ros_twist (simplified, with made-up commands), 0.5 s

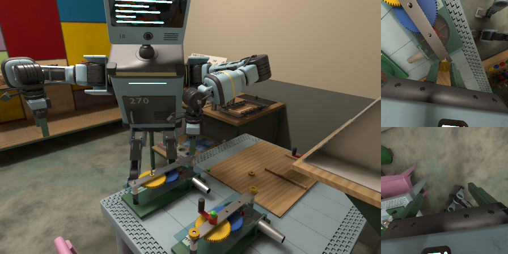R 393 -389 931, 1 0 -100, -81 -58 -1, 110. L 451 186 855, -1 0 -100, -99 11 1, 26. Base. Camera 1263 96 1308, -91 9 -40, 9 100 2

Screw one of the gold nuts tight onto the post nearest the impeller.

right_twist: {linear: {x: 0.000, y: 0.000, z: 0.000}, angular: {x: 0.00, y: 0.00, z: 0.00}}
right_gripper: {position: 0.110}
left_twist: {linear: {x: -0.002, y: -0.007, z: -0.007}, angular: {x: 0.00, y: 0.00, z: 0.06}}
left_gripper: {position: 0.016}
cmd_vel: {linear: {x: 0.000, y: 0.000}, angular: {z: 0.000}}
